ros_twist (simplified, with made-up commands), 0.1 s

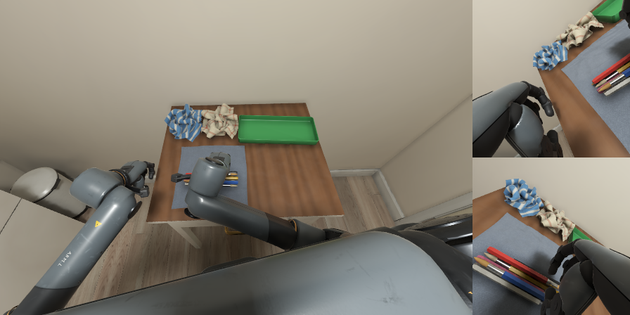R 435 -22 863, 0 -1 -100, 94 -35 0, 9, tips 17 28 108, 26 64 109, 6 44 75, -13 41 67. L 456 209 861, 0 1 -100, -98 18 0, 12, tips 18 -27 107, 26 -66 109, 6 -44 75, -13 -40 66. Base. Head -13 56. Camera 119 -15 1437, 54 -12 -83, -22 -98 0

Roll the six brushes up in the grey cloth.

right_twist: {linear: {x: -0.097, y: -0.087, z: -0.003}, angular: {x: 0.00, y: -0.01, z: 0.27}}
right_gripper: {position: 0.009}
right_thumb: {thumb_x: 0.000, thumb_y: 0.000, thumb_z: 0.000}
right_index: {index_x: 0.000, index_y: 0.000, index_z: 0.000}
right_middle: {middle_x: 0.000, middle_y: 0.000, middle_z: 0.000}
right_ring: {ring_x: 0.000, ring_y: 0.000, ring_z: 0.000}
left_twist: {linear: {x: -0.035, y: -0.052, z: 0.000}, angular: {x: 0.00, y: 0.00, z: -0.04}}
left_gripper: {position: 0.012}
left_thumb: {thumb_x: 0.000, thumb_y: 0.000, thumb_z: 0.000}
left_index: {index_x: 0.000, index_y: 0.000, index_z: 0.000}
left_middle: {middle_x: 0.000, middle_y: 0.000, middle_z: 0.000}
left_ring: {ring_x: 0.000, ring_y: 0.000, ring_z: 0.000}
cmd_vel: {linear: {x: 0.000, y: 0.000}, angular: {z: 0.00}}
head: {pan: 0.00, tilt: 0.00}
